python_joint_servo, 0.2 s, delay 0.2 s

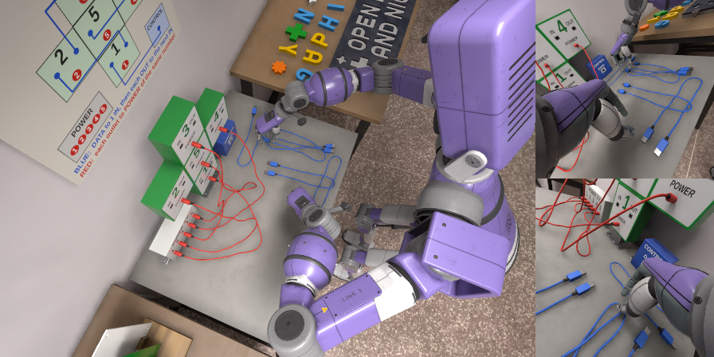R joints 69 35 -58 83 62 -50 2, 558 -97 40, -9 12 -99, 80 59 0, 5, tips 15 33 124, 16 62 126, 7 44 74, -10 40 66. L joints 111 56 -127 139 17 -47 88, 346 88 99, -8 -16 -98, -88 47 0, 13, tips 15 -27 125, 15 -66 125, 6 -43 75, -10 -40 66. Torso joints 441. Base. Camera 326 401 1094, 15 -32 -93, -91 -41 -1
right.servo_j([1.204, 0.617, -1.012, 1.452, 1.074, -0.871, 0.032])
right.gripper.move(0.005)
right.move_thumb(0.015, 0.033, 0.124)
right.move_index(0.016, 0.062, 0.126)
right.move_middle(0.007, 0.044, 0.074)
right.move_ring(-0.010, 0.040, 0.066)
left.servo_j([1.941, 0.982, -2.209, 2.422, 0.300, -0.819, 1.541])
left.gripper.move(0.013)
left.move_thumb(0.015, -0.027, 0.125)
left.move_index(0.015, -0.066, 0.125)
left.move_middle(0.006, -0.043, 0.075)
left.move_ring(-0.010, -0.040, 0.066)
torso.move(0.441)
base.move(0.000, 0.000, 0.000)

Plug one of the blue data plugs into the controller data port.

right.servo_j([1.211, 0.579, -1.026, 1.340, 1.213, -0.854, -0.220])
right.move_index(0.016, 0.063, 0.126)
left.move_thumb(0.015, -0.026, 0.125)
left.move_index(0.014, -0.066, 0.125)
left.move_middle(0.006, -0.043, 0.074)
left.move_ring(-0.010, -0.040, 0.067)
